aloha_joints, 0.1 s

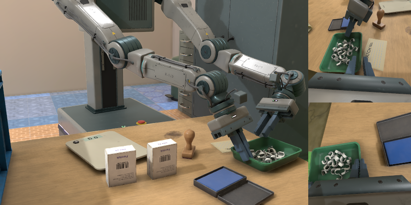R joints 52 -16 31 -6 -50 -168, 850 -6 30, 53 17 -83, 5 -98 -17, 2. L joints 50 4 31 -123 79 -105, 784 128 48, 15 -79 -59, -98 -5 -17, 18. Torso joints 342. Camera 1373 -608 390, -82 50 -27, 52 85 0
[0.880, 0.073, 0.545, -2.142, 1.385, -1.838, 0.17, 0.905, -0.275, 0.543, -0.112, -0.878, -2.934, 0.02, 0.342]

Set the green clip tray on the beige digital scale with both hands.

[0.910, 0.061, 0.448, -2.139, 1.339, -1.891, 0.17, 0.905, -0.274, 0.544, -0.111, -0.878, -2.934, 0.03, 0.342]
